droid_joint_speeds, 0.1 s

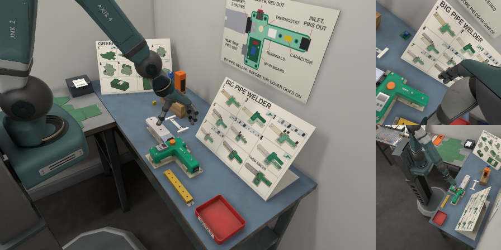R joints 26 9 139 4 -2, 417 -160 1028, -15 5 -99, 90 -42 -16, 96, tips 15 -12 123, 21 106 124, 4 106 125. Torso joints 720. Base. Camera -39 -646 1520, 58 54 -61, 69 -72 1

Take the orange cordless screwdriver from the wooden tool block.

[-0.29, 0.17, 0.02, -0.12, 0.02, 0.00, 0.000, 0.000, 0.000, 0.000, 0.000, 0.000, 0.000, 0.000, 0.000, 0.000, 0.000, 0.000, 0.00]
